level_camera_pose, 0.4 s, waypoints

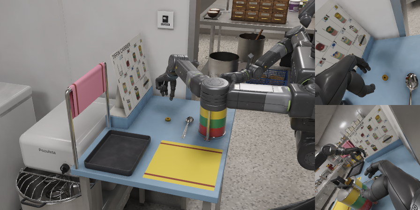R 316 655 1484, -40 21 -89, -91 0 41, 40, tips 15 20 124, 24 75 125, 6 74 125, -10 41 66, -21 39 59. L 49 671 1426, -1 100 0, 48 0 -88, 40, tips 15 -19 124, 23 -74 125, 6 -75 126, -10 -41 66, -22 -39 60. Base. Camera 1642, 0 45 89, 100 0 0
R579664621460521411409500541040t500500500i500500500m500500500r500500500l500500500 L512668607499600500548500412040t500500500i500500500m500500500r500500500l500500500 B500500500

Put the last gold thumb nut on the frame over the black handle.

L513698612499600503547503412040
